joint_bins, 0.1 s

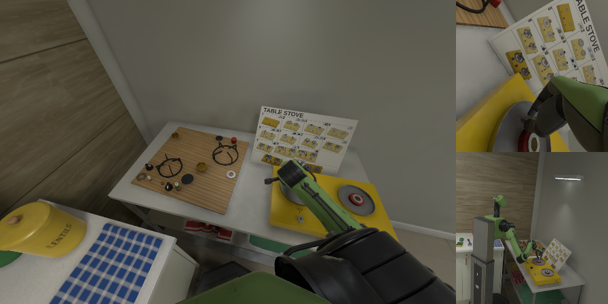R joints -9 41 128 -98 33, 380 -400 937, -18 -37 -91, 89 -46 1, 0, tips 15 37 124, 16 58 125, 7 45 63, -10 43 56. Torso joints 761. Base. Head -18 48. Camera 125 -25 1515, 64 -21 -74, -31 -95 0

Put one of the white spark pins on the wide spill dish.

127 128 128 130 128 0 128 129 128 129 126 128 128 128 128 128 128 128 128 128 128 128 128 128
